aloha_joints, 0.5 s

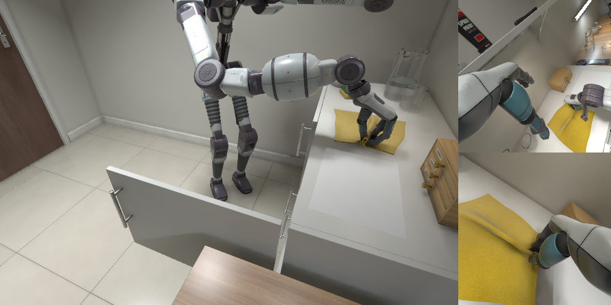R joints 76 7 -57 75 39 -66 13, 821 184 882, 1 1 -100, 77 64 1, 0, tips 22 44 154, 31 63 155, 6 62 153. L joints 102 54 -44 121 58 -105 56, 667 262 1326, 17 2 -98, -98 -14 -17, 119, tips 22 14 152, 30 -130 154, 6 -130 154. Torso joints 487. Camera 1300 -513 1333, -76 30 -58, 38 93 -2
[1.775, 0.945, -0.769, 2.116, 1.016, -1.836, 0.981, 1.00, 0.022, 0.014, 0.152, 0.030, -0.130, 0.154, 0.006, -0.130, 0.154, 1.331, 0.114, -0.988, 1.301, 0.680, -1.153, 0.233, 0.00, 0.022, 0.044, 0.154, 0.031, 0.063, 0.155, 0.006, 0.062, 0.153, 0.487]

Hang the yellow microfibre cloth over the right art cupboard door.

[1.776, 0.946, -0.768, 2.118, 1.016, -1.837, 0.981, 1.00, 0.022, 0.014, 0.152, 0.030, -0.130, 0.154, 0.006, -0.130, 0.154, 1.363, 0.122, -0.966, 1.350, 0.698, -1.221, 0.245, 0.00, 0.025, 0.082, 0.137, 0.028, 0.038, 0.143, 0.007, 0.052, 0.148, 0.487]
